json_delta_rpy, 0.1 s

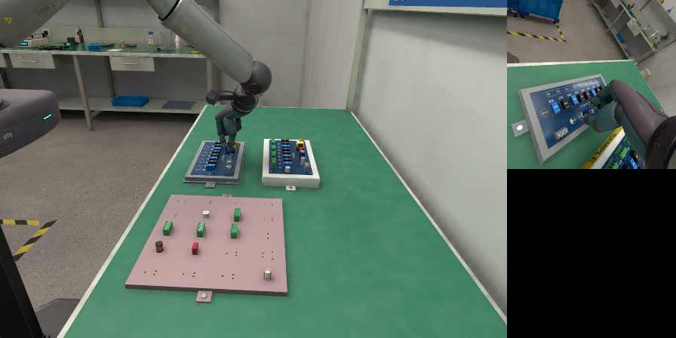R 530 275 59, 0 0 -100, -61 79 0, 3, tips 15 33 124, 16 59 126, 6 45 63, -10 42 56, -22 42 51. Base. Camera 646 -589 422, -4 89 -45, 100 6 2

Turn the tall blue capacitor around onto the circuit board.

{"arm": {"position": {"x": 0.4, "y": -1.0, "z": -2.9}, "rotation": {"roll": -0.2, "pitch": 0.0, "yaw": 0.4}, "grip": 0.00}}
